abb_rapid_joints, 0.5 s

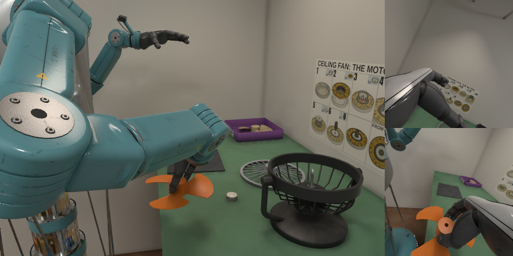R joints -39 59 18 128 91 -53 -19, 251 -273 120, -26 35 -90, 80 60 0, 36, tips 15 20 124, 24 71 125, 6 72 125. L joints 29 30 -8 130 62 -57 66, 460 97 431, 10 -96 -26, -98 -5 -19, 96, tips 15 12 123, 21 -106 124, 4 -106 125. Torso joints 387. Base. Camera -36 -783 431, 52 80 -30, 83 -55 -2
T_ROB_R: MoveAbsJ [-39.1,59.3,18.1,128.0,90.6,-53.0,-18.6], vmax, fine, tool0;
T_ROB_R: g_MoveTo 36.5;
T_ROB_R: Set_thumb [14.8,19.8,124.2];
T_ROB_R: Set_index [23.6,71.0,125.0];
T_ROB_R: Set_middle [6.1,71.6,125.3];
T_ROB_L: MoveAbsJ [29.4,29.7,-7.5,129.6,62.2,-57.2,66.2], vmax, fine, tool0;
T_ROB_L: g_MoveTo 96.0;
T_ROB_L: Set_thumb [15.1,11.9,123.1];
T_ROB_L: Set_index [21.2,-105.6,124.3];
T_ROB_L: Set_middle [4.1,-106.2,125.3];
Set_torso [387.4];
Set_base [0.0,0.0,0.0];

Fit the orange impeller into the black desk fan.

T_ROB_R: MoveAbsJ [-42.9,55.9,29.9,132.8,82.8,-52.2,2.2], vmax, fine, tool0;
T_ROB_R: g_MoveTo 21.2;
T_ROB_R: Set_thumb [15.0,26.7,123.5];
T_ROB_R: Set_index [23.0,68.0,124.3];
T_ROB_R: Set_middle [6.1,68.7,124.3];
